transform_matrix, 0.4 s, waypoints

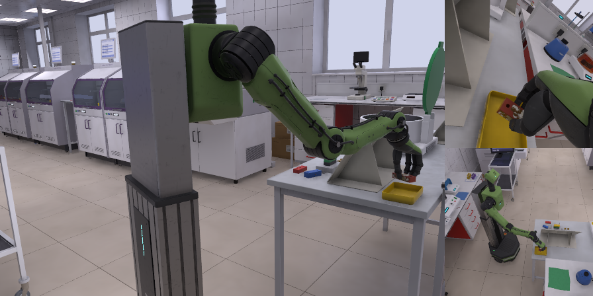R 701 -175 81, 0 0 -100, 100 -5 0, 23, tips 14 27 124, 21 65 125, 4 64 125, -12 63 122. Base. Camera -420 -889 456, 49 85 -22, 86 -50 -4
matrix: 0.052 0.999 0.001 0.701 0.999 -0.052 0.001 -0.175 0.001 0.001 -1.000 0.081; gripper: 0.023; thumb: 0.014 0.027 0.124; index: 0.021 0.065 0.125; middle: 0.004 0.064 0.125; ring: -0.012 0.063 0.122
base: 0.000 0.000 0.000

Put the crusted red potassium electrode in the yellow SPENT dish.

matrix: 0.054 0.999 0.003 0.701 0.999 -0.054 0.001 -0.175 0.001 0.003 -1.000 0.065; gripper: 0.008; thumb: 0.015 0.043 0.119; index: 0.021 0.057 0.123; middle: 0.004 0.061 0.124; ring: -0.012 0.060 0.121
